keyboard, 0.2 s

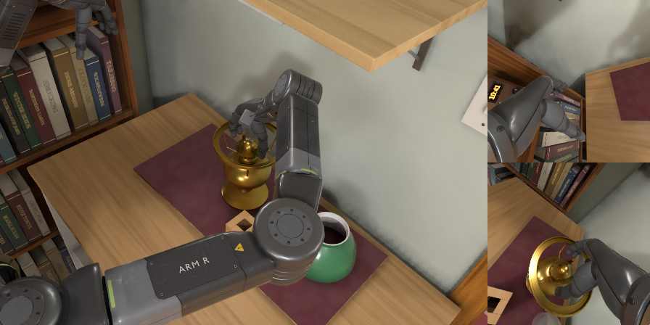R 48 658 699, 1 100 0, -61 1 79, 77, tips 15 1 124, 24 93 125, 6 93 126, -10 40 66, -21 39 60. L -293 499 831, 0 100 0, -38 0 -93, 96, tips 15 12 123, 21 -106 124, 4 -106 125, -13 -107 122, -28 -104 102. Base. Camera 850, 4 72 69, 100 -5 0

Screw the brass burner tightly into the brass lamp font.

R> f2 q8 L> w1
